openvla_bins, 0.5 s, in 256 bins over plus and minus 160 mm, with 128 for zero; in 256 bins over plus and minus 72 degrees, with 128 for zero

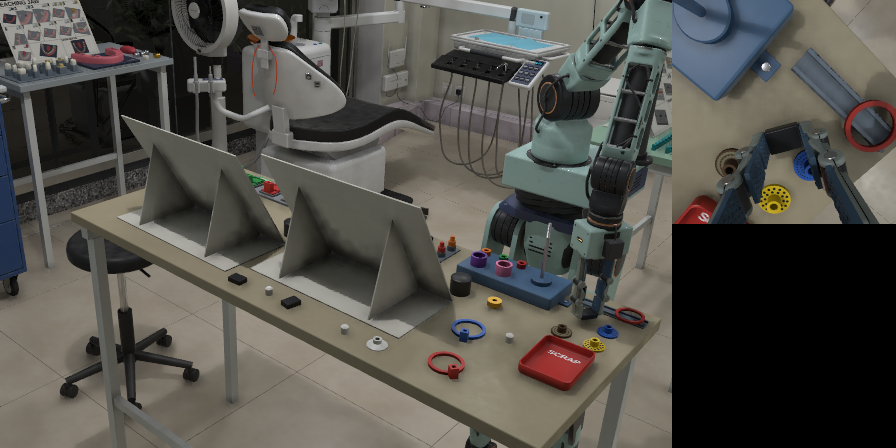R 509 163 1546, -3 91 42, 96 -10 27, 35. Base. Camera 1676, 3 -91 -41

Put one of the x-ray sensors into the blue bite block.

98 71 124 128 134 131 46 128 128 128
